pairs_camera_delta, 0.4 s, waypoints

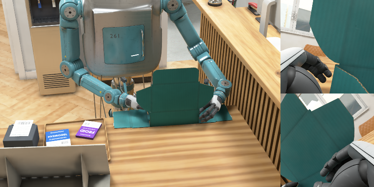R 69 42 1921, 100 3 6, 4 35 -93, 14, tips 20 35 123, 21 65 125, 5 65 125. L 265 102 1900, -78 62 -10, -25 -16 95, 51, tips 15 -13 125, 21 -79 125, 4 -79 126. Base. Camera 1913, -1 -85 -52

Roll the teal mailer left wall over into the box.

R: position x=-1 y=+6 z=+5 rotation rx=+0.4 ry=+0.1 rz=+0.1 grip=+5 thumb thumb_x=-5 thumb_y=-6 thumb_z=+1 index index_x=+0 index_y=+0 index_z=+0 middle middle_x=+0 middle_y=+0 middle_z=+0 | L: position x=+28 y=-2 z=+4 rotation rx=+5.3 ry=-13.4 rz=+1.9 grip=-1 thumb thumb_x=+0 thumb_y=+0 thumb_z=+0 index index_x=+0 index_y=+0 index_z=+0 middle middle_x=+0 middle_y=+0 middle_z=-1 | base forward=+0 left=+0 turn_left=+0.0
